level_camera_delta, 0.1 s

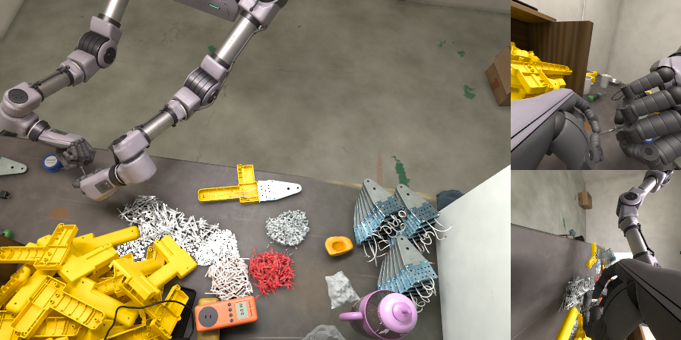R -485 994 463, 28 65 -70, 95 -8 31, 4, tips 16 33 108, 22 60 110, 5 43 72, -11 40 64, -27 38 58. L -481 1021 443, -59 68 44, 67 10 74, 0, tips 15 -39 108, 21 -51 109, 5 -45 64, -12 -42 58, -28 -40 52. Base. Camera 1132, 3 91 42, 100 -3 0

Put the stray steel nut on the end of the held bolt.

R500500500501503498501t500500500i500500500m500500501r500500502l500500501 L500500500t501497499i500504498m500500500r500500500l500500500 B500500500
